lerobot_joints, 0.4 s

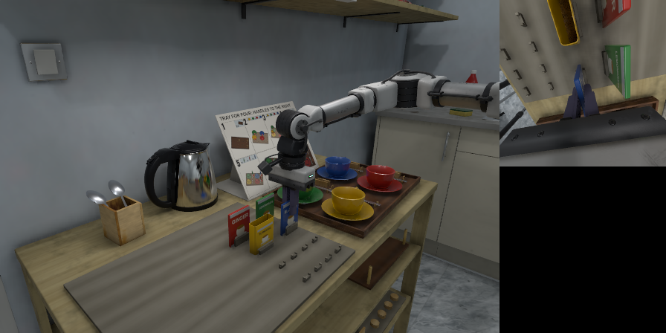R joints 1 91 -100 93 -90 80 -18, 626 383 73, 0 0 -100, 94 33 0, 8. Torso joints 676. Base. Camera 10 827 461, 83 -44 -34, -47 -88 -1
{"j1.pos": 1.1, "j2.pos": 91.1, "j3.pos": -99.7, "j4.pos": 92.9, "j5.pos": -89.5, "j6.pos": 80.2, "j7.pos": -17.7, "grip.pos": 8, "t1.pos": 675.7, "forward.pos": 0.0, "left.pos": 0.0, "turn_left.pos": 0.0}

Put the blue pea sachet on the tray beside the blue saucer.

{"j1.pos": 1.3, "j2.pos": 91.8, "j3.pos": -99.1, "j4.pos": 93.2, "j5.pos": -88.8, "j6.pos": 80.8, "j7.pos": -17.6, "grip.pos": 0, "t1.pos": 675.8, "forward.pos": -0.1, "left.pos": 0.1, "turn_left.pos": 0.0}
